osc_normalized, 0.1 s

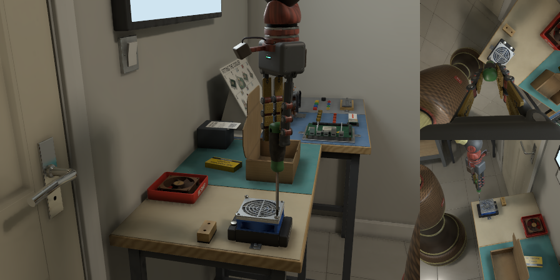R 458 2 255, 1 0 -100, 83 -56 1, 31. Camera 104 754 506, 54 -78 -30, -83 -56 -3

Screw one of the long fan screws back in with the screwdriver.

[-0.002, 0.004, 0.003, 0.003, 0.000, 0.327, 0.72]
